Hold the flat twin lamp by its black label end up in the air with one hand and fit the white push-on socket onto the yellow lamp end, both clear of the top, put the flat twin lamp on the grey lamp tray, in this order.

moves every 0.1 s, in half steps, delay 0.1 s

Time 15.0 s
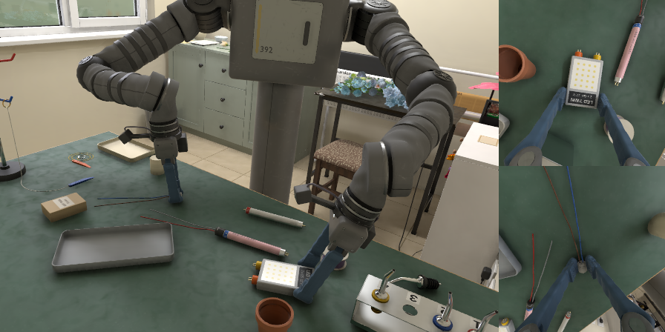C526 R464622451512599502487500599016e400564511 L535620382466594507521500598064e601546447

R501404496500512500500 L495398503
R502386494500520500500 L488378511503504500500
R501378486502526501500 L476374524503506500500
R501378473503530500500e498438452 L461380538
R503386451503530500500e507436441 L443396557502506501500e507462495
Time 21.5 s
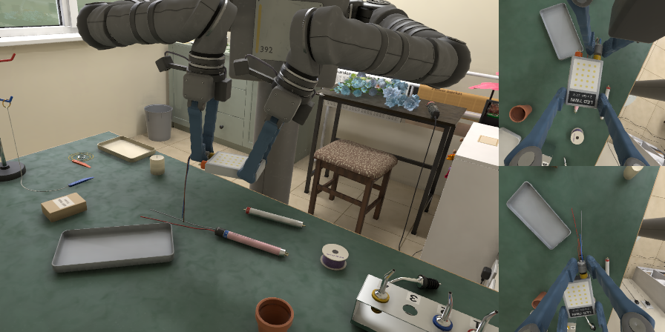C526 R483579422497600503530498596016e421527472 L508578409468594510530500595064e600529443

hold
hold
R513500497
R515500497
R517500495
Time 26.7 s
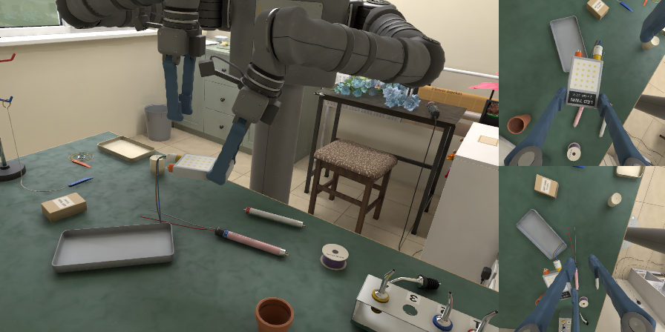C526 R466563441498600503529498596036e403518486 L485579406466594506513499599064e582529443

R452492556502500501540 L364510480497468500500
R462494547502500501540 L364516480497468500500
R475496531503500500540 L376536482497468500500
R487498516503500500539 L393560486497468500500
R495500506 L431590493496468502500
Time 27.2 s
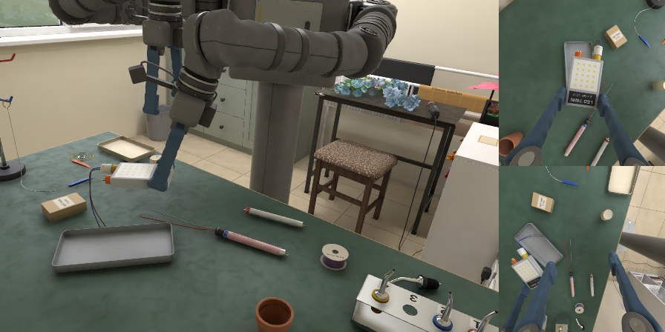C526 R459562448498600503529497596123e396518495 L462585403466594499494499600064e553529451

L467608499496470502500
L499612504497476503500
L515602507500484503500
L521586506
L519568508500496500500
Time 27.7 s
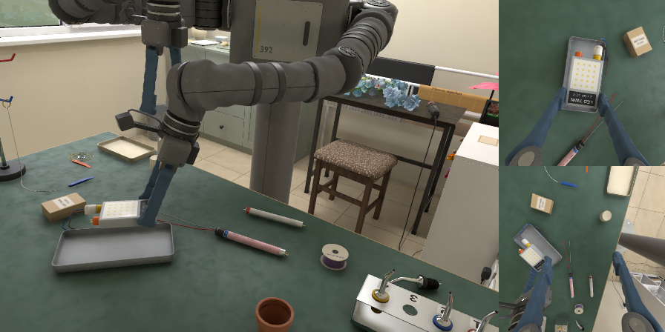C526 R459562449498600504529497596123e396518495 L460605404465593492478500598064e552541454

L513544506
hold
L502508501
hold
hold
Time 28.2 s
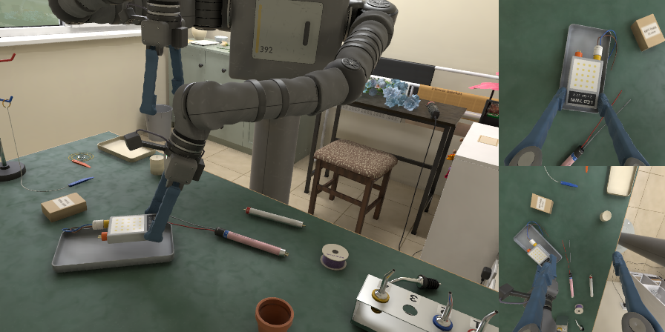C526 R459562449498600504529497596123e396518495 L462611404466594492477500597064e554544454

hold
L501516498
L500530497
L500540497
L500540497
L500534500
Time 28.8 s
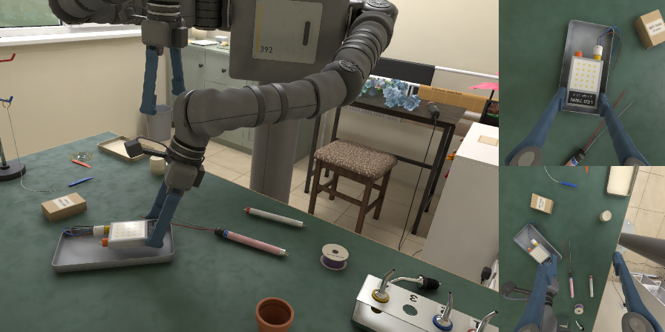C526 R459562449498600504529497596123e396518495 L461615404466594492478500597064e552547455

L500528500
L500518500
L500510500500500500510
L503506500500500500506
hold
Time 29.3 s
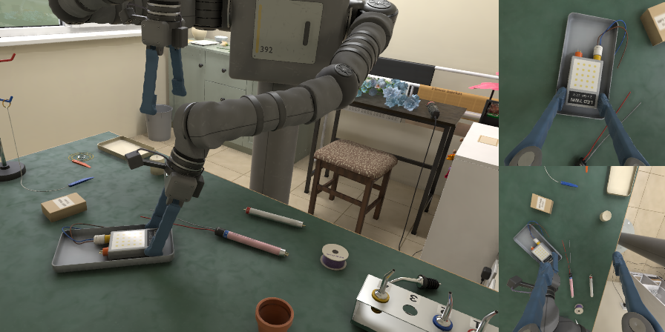C526 R459562449498600504529497596123e396518495 L461619404466594492478500597064e552548456

hold
hold
hold
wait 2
L500482500
L500458500
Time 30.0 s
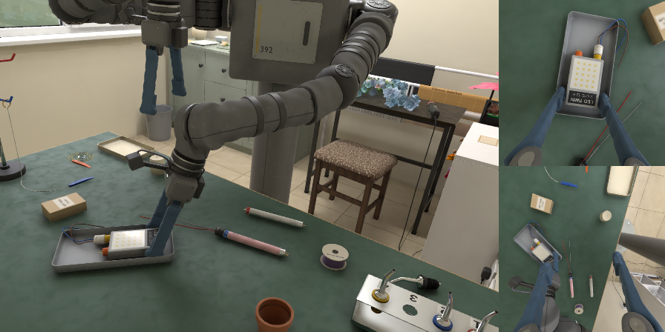C526 R459562449498600504529497596123e396518495 L462620404466594492478500597070e552548456

L500426500
L503404503500500500540e523462478
L515394510500500500540
L530392517500500500540
L544404522501502498540
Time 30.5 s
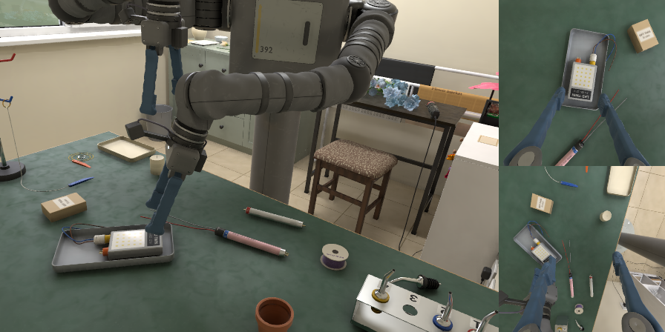C526 R459562449498600504529497596123e396518495 L464599405465593491477501597091e559541451

L547418525503502500540
L544434525503502500519
L538450523
L526468516
hold
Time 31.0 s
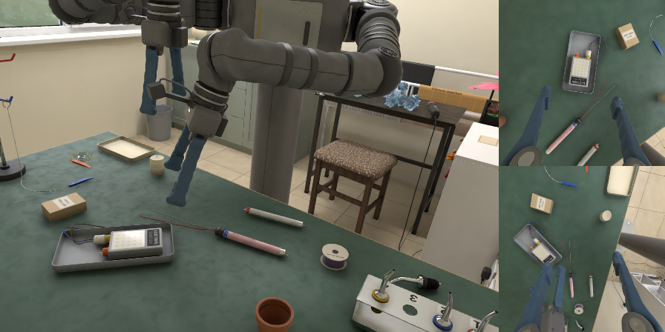C526 R459562449498600504529497596123e396518495 L472588409465593492478500598124e571536446

hold
hold
hold
hold
L500500500
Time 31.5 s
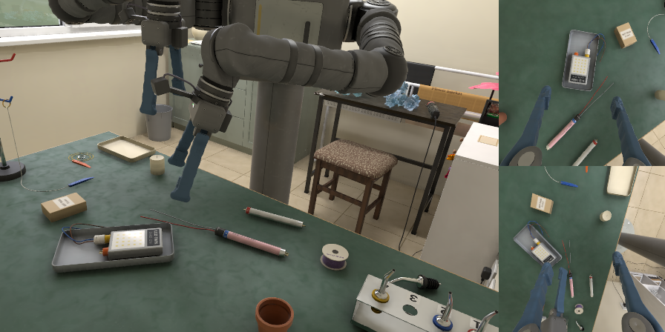C526 R459562449498600504529497596123e396518495 L472588410465594492478500598124e571536446

hold
hold
hold
hold
hold
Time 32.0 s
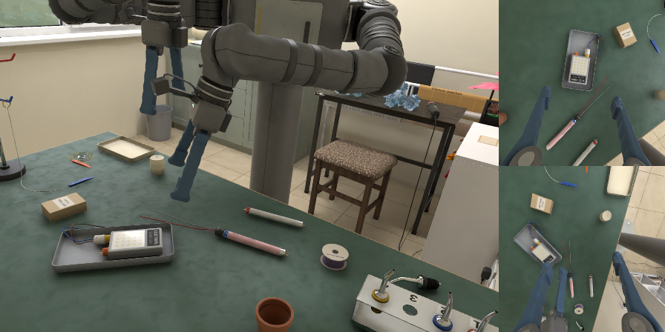C526 R459562449498600504529497596123e396518495 L472588410465594492478500598124e571536446

done
